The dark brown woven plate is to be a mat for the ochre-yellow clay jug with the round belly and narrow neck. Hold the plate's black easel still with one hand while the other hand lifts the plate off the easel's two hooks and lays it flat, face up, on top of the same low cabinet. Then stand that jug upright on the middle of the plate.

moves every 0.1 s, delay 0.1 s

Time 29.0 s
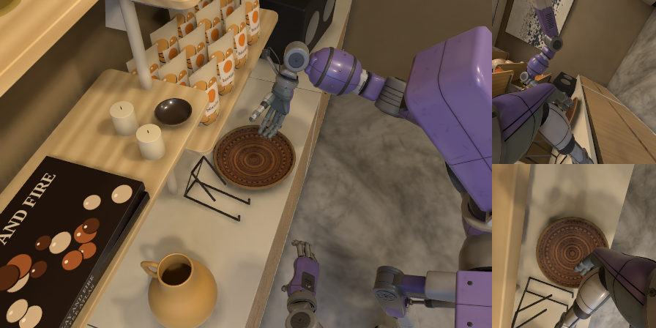C552 R507717453439546435529589535095t515491624i521601626m504602625r488603621e600689452 L529747358473579555456541420096t515509624i521398625m504398625r488397622e536685247

R479474453501497501500
R479475451502497501500e475500488
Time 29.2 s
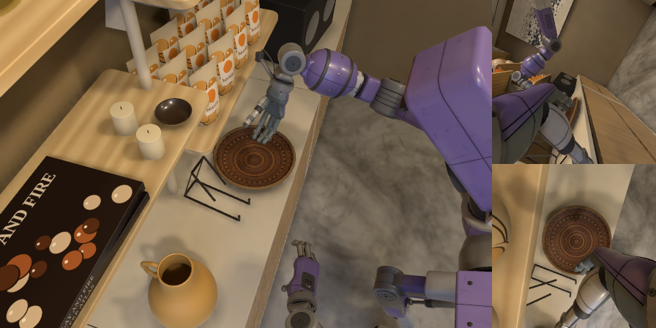C552 R503711442440546435528589536095t515491624i521601626m504602625r488602621e596689451 L529747358473579555456541420096t515509624i521398625m504398625r488397622e536685247

R480477451503497502500e473500486
R480478450504497502500
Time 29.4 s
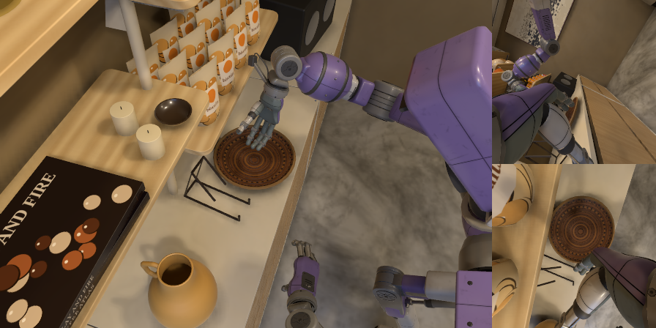C552 R498705431441547434526588539095t515491624i521601626m504602625r488602621e591689448 L529747358473579555456541420096t515509624i521398625m504398625r488397622e536685247

R480480449506496502500
R479482446507496502500
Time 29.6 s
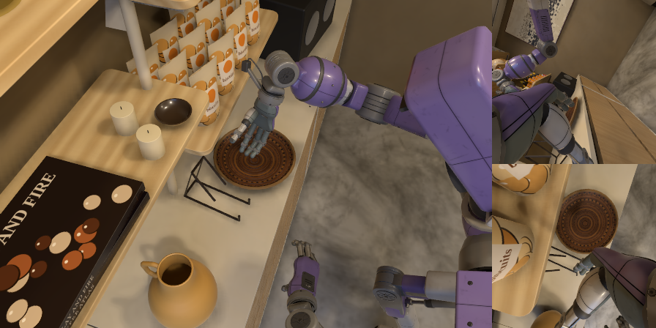C552 R494701420442548435524587543095t515491624i521601626m504602625r488602621e585688445 L529747358473579555456541420096t515509624i521398625m504398625r488397622e536685247

R479485446509496502500
R480487446511495502500
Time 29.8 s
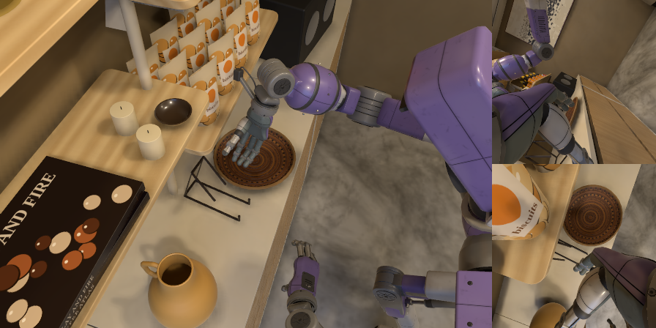C552 R489697408443551436521585549095t515491624i521601626m504602625r488602621e578686441 L529747358473579555456541420096t515509624i521398625m504398625r488397622e536685247

R481490446513494503500
R482493445515493504500
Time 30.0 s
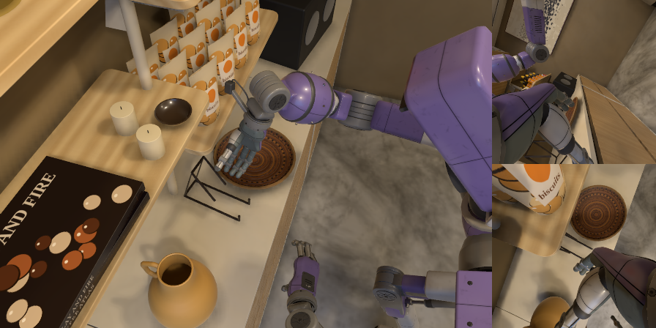C552 R485695396444556439518580557095t515491624i521601626m504602625r488602621e571684435 L529747358473579555456541420096t515509624i521398625m504398625r488397622e536685247

R484497446518491505500e471489466
R486500448520490506500e475485468
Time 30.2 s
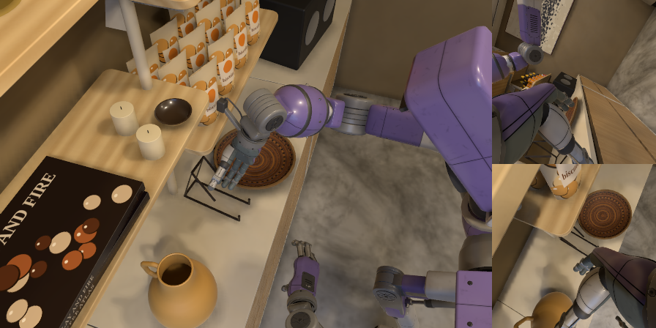C552 R482694385446562443512573567095t515491624i521601626m504602625r488602621e564681428 L529747358473579555456541420096t515509624i521398625m504398625r488397622e536685247

R488504452520490506500e479478473
R490507460520490506500e484474479
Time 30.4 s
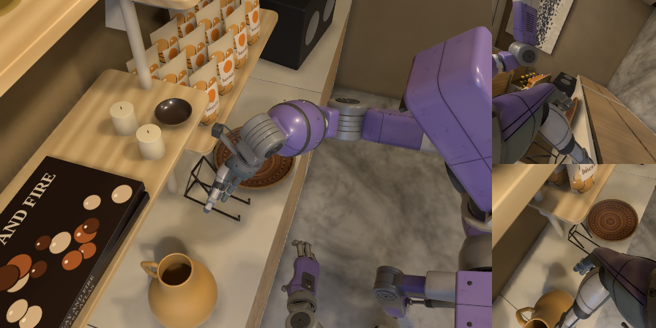C552 R479694373447568449503562579095t515491624i521601626m504602625r488602621e558678421 L529747358473579555456541420096t515509624i521398625m504398625r488397622e536685247

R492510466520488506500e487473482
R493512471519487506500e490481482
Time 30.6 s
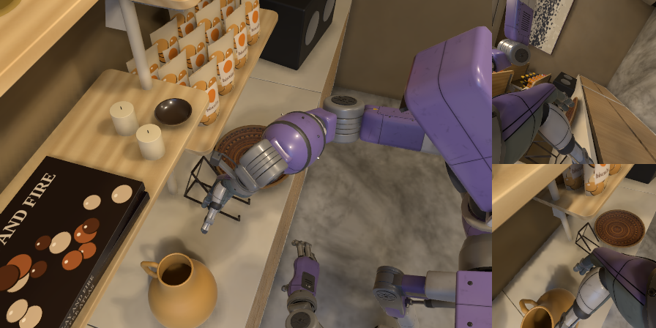C552 R477696365448573455493549587095t515491624i521601626m504602625r488602621e554672416 L529747358473579555456541420096t515509624i521398625m504398625r488397622e536685247

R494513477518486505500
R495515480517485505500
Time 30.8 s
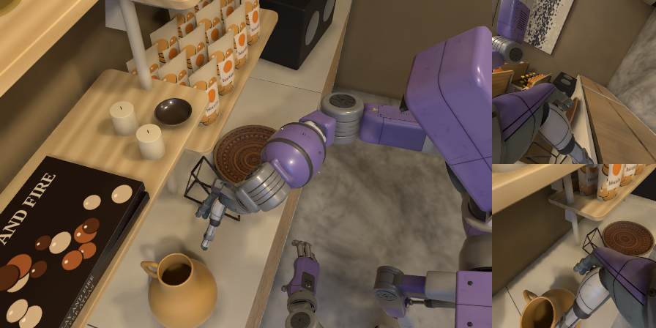C552 R475699359449577461482535592095t515491624i521601626m504602625r488602621e552667412 L529747358473579555456541420096t515509624i521398625m504398625r488397622e536685247

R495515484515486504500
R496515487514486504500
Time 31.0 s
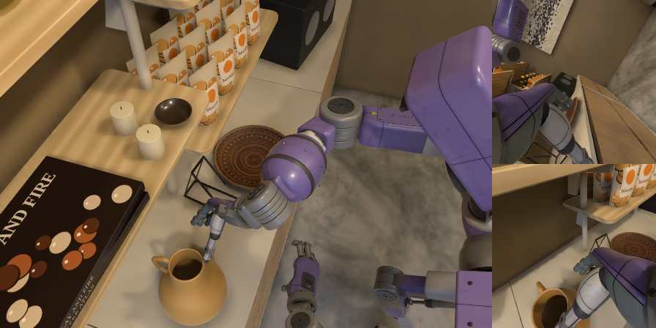C552 R474703356450580465470522593095t515491624i521601626m504602625r488602621e551667408 L529747358473579555456541420096t515509624i521398625m504398625r488397622e536685247

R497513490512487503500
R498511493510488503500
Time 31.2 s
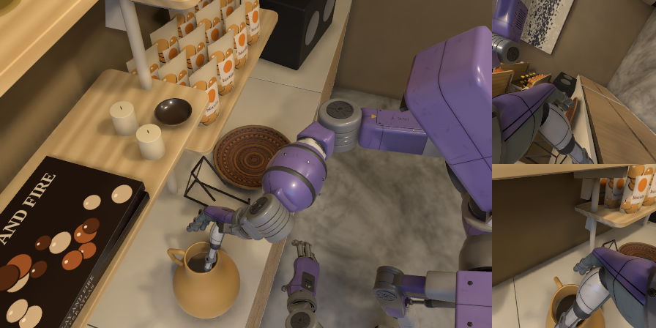C552 R473706353452582468460512591095t515491624i521601626m504602625r488602621e550667406 L529747358473579555456541420096t515509624i521398625m504398625r488397622e536685247

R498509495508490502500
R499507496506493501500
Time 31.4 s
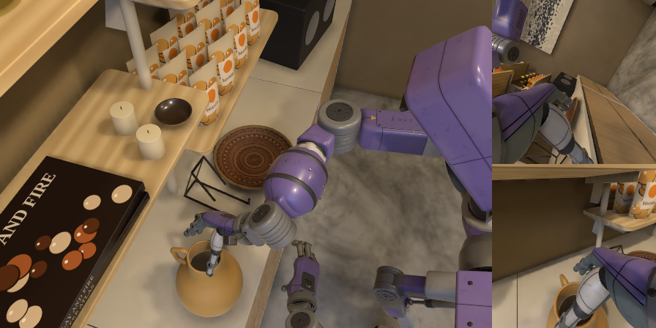C552 R473708352453583470452504588095t515491624i521601626m504602625r488602621e550667406 L529747358473579555456541420096t515509624i521398625m504398625r488397622e536685247

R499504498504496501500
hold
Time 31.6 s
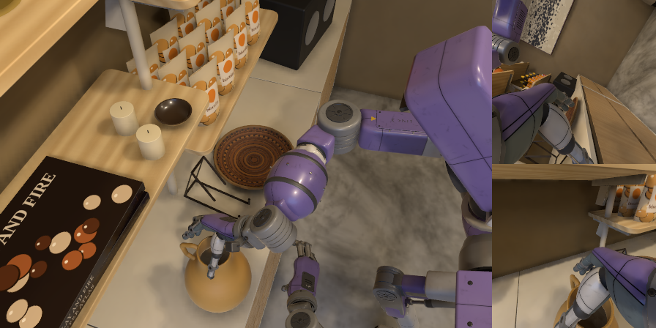C552 R473710351453584472448500586095t515491624i521601626m504602625r488602621e550667405 L529747358473579555456541420096t515509624i521398625m504398625r488397622e536685247

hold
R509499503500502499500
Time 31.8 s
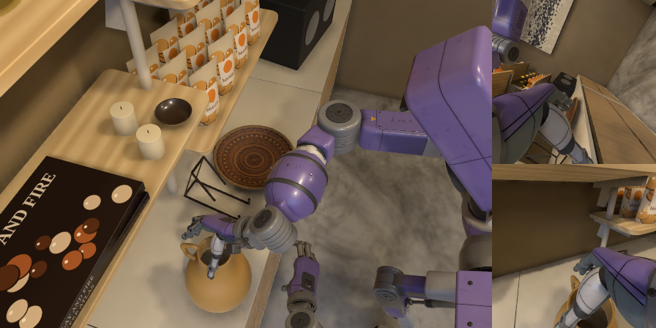C552 R473710351453584472448499585095t515491624i521601626m504602625r488602621e550667405 L529747358473579555456541420096t515509624i521398625m504398625r488397622e536685247

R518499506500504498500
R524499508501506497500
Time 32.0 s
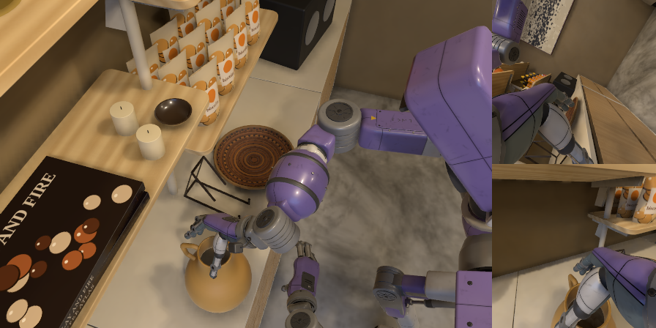C552 R475710352454584473449500586095t515491624i521601626m504602625r488602621e550667406 L529747358473579556456541420096t515509624i521398625m504398625r488397622e536685247

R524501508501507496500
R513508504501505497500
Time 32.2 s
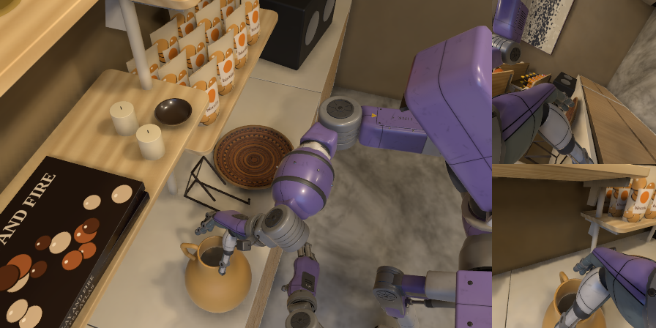C552 R481709354454585476454500589095t515491624i521601626m504602625r488602621e551667408 L529747358473579556456541420096t515509624i521398625m504398625r488397622e536685247

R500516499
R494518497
